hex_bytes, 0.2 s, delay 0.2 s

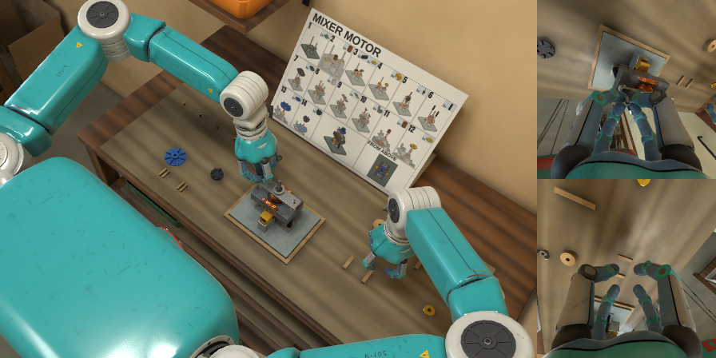R 281 913 406, 0 100 0, -89 0 -46, 32, tips 0 -22 124, 22 0 123, 0 23 123, -23 0 123. L 36 880 580, 20 96 -17, 88 -10 46, 8, tips 0 11 121, 9 0 121, 0 -11 123, -13 0 124. Base. Camera 1034, 5 84 54, 100 -6 0

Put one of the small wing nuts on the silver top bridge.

800800800800800800BE98008008008008008008008008008008008008088007F7809805D71FFF80080080080080080080080080080B8007E8800800800
